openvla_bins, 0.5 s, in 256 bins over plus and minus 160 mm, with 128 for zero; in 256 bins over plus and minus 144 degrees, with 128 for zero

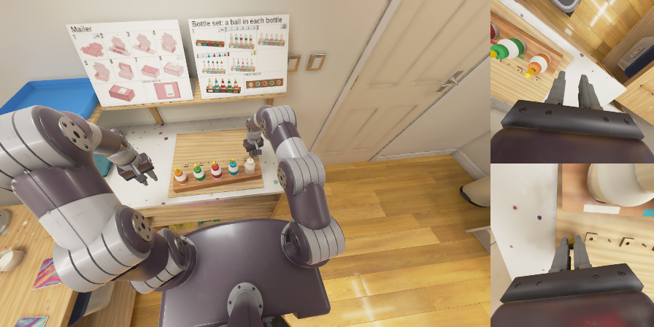R 42 -52 927, 1 55 84, -90 36 -23, 13. L -378 63 653, 0 54 84, -84 45 -29, 28. Base. Camera 806, 0 -54 -84

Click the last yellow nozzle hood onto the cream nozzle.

121 107 36 128 129 129 19 128 128 128 128 128 128 75 128 128 128
